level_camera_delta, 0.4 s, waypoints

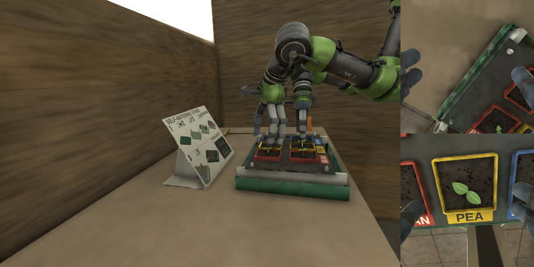R 362 209 802, 0 100 0, 38 0 92, 94, tips 0 -56 145, 12 55 147, -12 55 147. L 164 154 590, -17 99 -2, -14 0 99, 97, tips 0 58 146, 12 -57 146, -12 -57 147. Base. Camera 356, -2 22 98, 100 9 0

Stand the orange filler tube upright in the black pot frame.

R523489543501507504462t500520500i500480500m500480500 L500500500t500500500i500500501m500499500 B500500500
